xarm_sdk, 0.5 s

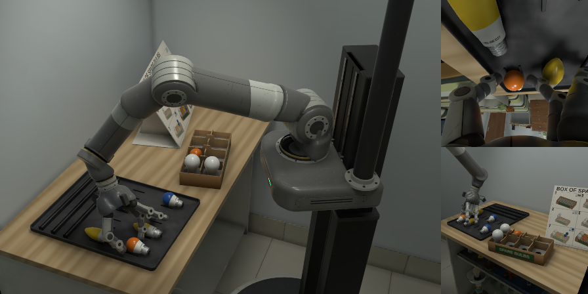R 556 19 38, -31 35 -88, -73 -68 -2, 49, tips 0 -38 176, 30 122 160, 0 35 178, -30 123 159. Base. Camera 455 1196 1160, -11 -82 -56, -99 12 3
arm.set_servo_cartesian([555.7, 18.6, 38.4, -178.5, 27.9, -46.1])
arm.set_gripper_position(276)
arm.move_thumb(0.0, -37.6, 175.6)
arm.move_index(30.3, 121.8, 159.6)
arm.move_middle(0.0, 35.2, 178.3)
arm.move_ring(-30.3, 122.9, 158.7)
base.move(0.0, 0.0, 0.0)

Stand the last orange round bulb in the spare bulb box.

arm.set_servo_cartesian([555.8, 18.5, 38.4, -178.5, 27.9, -46.1])
arm.set_gripper_position(140)
arm.move_thumb(0.0, -30.5, 175.9)
arm.move_index(30.3, 124.1, 157.2)
arm.move_middle(0.0, 27.1, 178.2)
arm.move_ring(-30.3, 124.9, 156.7)
